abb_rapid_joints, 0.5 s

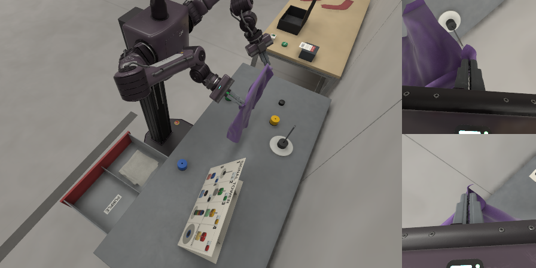R joints 128 42 -110 134 -75 -48 45, 540 -134 1258, 95 1 -31, -21 -71 -67, 2. L joints 136 43 -110 118 -74 -3 119, 541 155 1254, 64 0 -77, 54 71 45, 2. Torso joints 814. Base. Camera 684 -727 1937, -25 47 -85, 86 51 3
T_ROB_R: MoveAbsJ [127.6,41.7,-110.1,133.8,-74.6,-48.1,44.7], vmax, fine, tool0;
T_ROB_R: g_MoveTo 2.4;
T_ROB_L: MoveAbsJ [136.5,43.4,-110.3,118.1,-73.5,-3.4,118.6], vmax, fine, tool0;
T_ROB_L: g_MoveTo 2.0;
Set_torso [813.8];
Set_base [0.0,0.0,0.0];

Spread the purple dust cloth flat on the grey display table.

T_ROB_R: MoveAbsJ [127.6,41.7,-110.1,133.8,-74.9,-48.0,44.9], vmax, fine, tool0;
T_ROB_R: g_MoveTo 3.7;
T_ROB_L: MoveAbsJ [136.5,43.3,-110.3,118.0,-73.6,-3.4,118.7], vmax, fine, tool0;
T_ROB_L: g_MoveTo 3.6;
Set_base [0.1,0.5,0.0];
